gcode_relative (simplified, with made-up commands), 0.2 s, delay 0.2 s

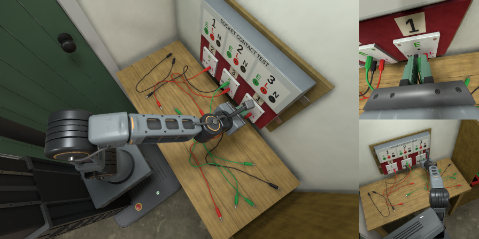R 584 -166 950, 87 -2 -50, -3 -100 0, 12. Base. Camera 294 -270 1541, 15 33 -93, 82 -56 -7

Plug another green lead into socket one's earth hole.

G91 G1 X5.1 Y-0.2 Z0.0 A0.0 B0.0 C0.0 S0.4
